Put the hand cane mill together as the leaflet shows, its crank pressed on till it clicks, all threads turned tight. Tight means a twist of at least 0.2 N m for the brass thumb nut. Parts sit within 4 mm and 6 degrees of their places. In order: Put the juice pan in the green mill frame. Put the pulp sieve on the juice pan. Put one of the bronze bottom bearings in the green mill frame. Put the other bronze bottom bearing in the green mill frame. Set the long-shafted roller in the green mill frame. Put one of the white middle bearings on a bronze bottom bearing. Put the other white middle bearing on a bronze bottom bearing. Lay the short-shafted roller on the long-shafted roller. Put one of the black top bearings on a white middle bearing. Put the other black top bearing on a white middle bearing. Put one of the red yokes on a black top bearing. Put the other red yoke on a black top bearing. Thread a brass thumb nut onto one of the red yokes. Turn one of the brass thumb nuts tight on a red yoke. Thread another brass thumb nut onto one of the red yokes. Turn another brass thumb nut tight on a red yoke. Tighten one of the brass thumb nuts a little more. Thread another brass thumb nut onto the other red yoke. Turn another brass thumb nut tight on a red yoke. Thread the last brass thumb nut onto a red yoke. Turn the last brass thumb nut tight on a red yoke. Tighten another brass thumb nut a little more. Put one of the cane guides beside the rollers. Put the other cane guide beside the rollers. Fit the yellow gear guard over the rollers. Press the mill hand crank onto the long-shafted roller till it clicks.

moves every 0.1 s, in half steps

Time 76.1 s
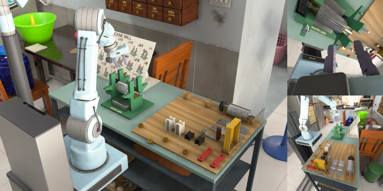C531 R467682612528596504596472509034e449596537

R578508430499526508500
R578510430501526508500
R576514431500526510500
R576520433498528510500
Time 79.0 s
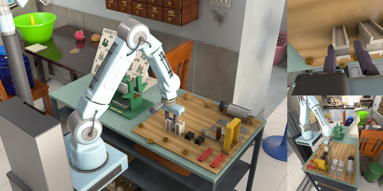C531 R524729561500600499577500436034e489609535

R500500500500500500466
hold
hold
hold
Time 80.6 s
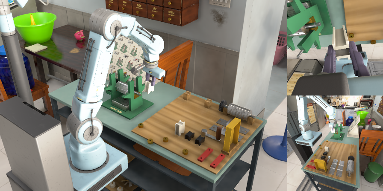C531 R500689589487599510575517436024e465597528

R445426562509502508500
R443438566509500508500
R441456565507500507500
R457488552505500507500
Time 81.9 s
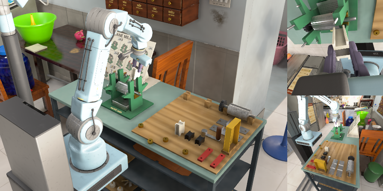C531 R485682606481597516573525436024e462597532

R500516500
R495510503
R491504507
R491502507496500497500
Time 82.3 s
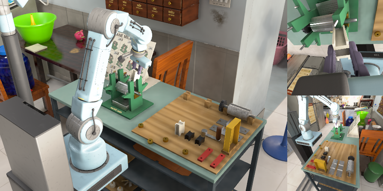C531 R484684606481597516573525436024e462597533

R495506505491500490500
R493512507484500483500
R491514507483500479500
R493510505488500486500
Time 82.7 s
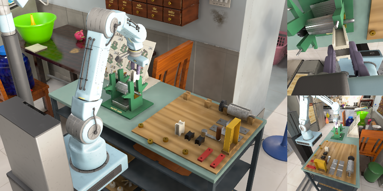C531 R483686608492599506575510435024e460598537

hold
hold
R500500500500500500500
hold
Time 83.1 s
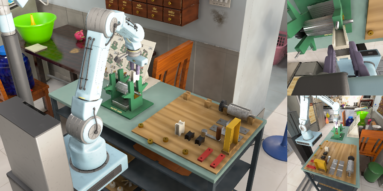C531 R483687608494600504575507435024e460598538

hold
R498508502497500495500
R497520504491500490500
R495542503491500490500
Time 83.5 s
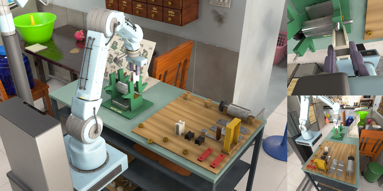C531 R482689608498600501576502435024e460599540

R498556502
R500560500498500498500
R500556500
R498542500
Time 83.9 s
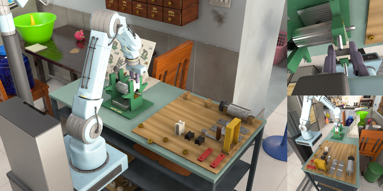C531 R482700608500600499576499435024e462602546

R500528500
R500512500
hold
hold
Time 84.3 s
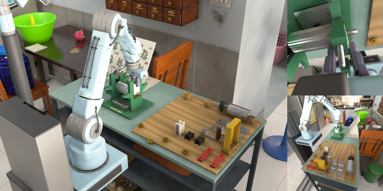C531 R482705608500600499576499435024e463603548

R500500500500500500510
hold
hold
hold
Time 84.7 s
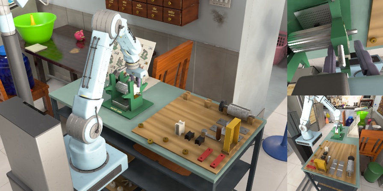C531 R482705608500600499576499435034e463603548

R500488500
R498468502
R505448493
R520436479
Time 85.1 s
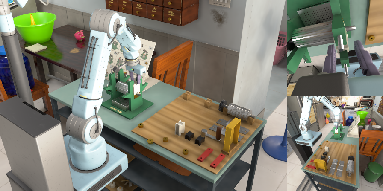C531 R482699608501600499576499435034e461601544

R539448460
R559480439
R571512426
R573524423
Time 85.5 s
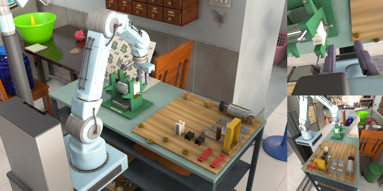C531 R494693596500600499576499435034e462598535

R571528425
R571530426
R571534425
R571536425
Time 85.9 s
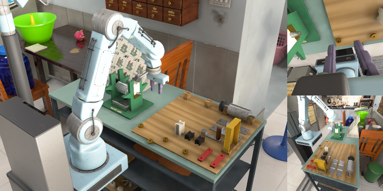C531 R509700579500600499576500435034e467598531

R569540426
R569540428
R569544428
R566546430
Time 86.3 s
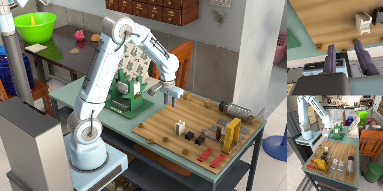C531 R524709563500600499576500435034e477601528

R556546440
R542542454500500500500e547522485
R525528474
R512514488
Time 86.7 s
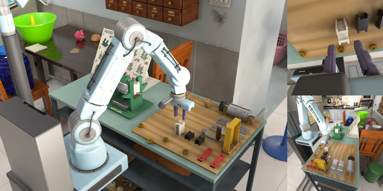C531 R533717553499600499576500435034e487606525

hold
hold
hold
R498518502
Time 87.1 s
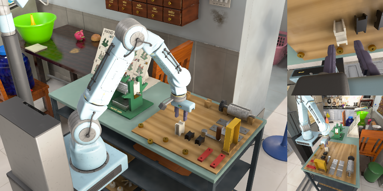C531 R534718553499600499576500435034e487606525

R498538502500498502500
R500546500
R500540498
R500528498
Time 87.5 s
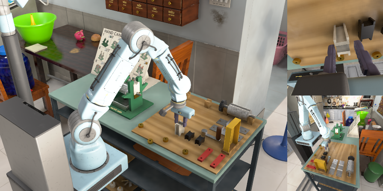C531 R534727552498600499576501436034e493610528

R502518498
R502508498
hold
hold
R500500500500500500465
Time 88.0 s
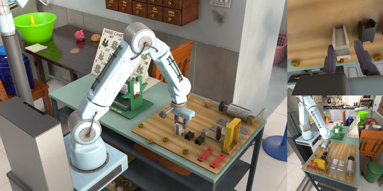C531 R534729552499600499576500435034e494611528

hold
hold
hold
hold
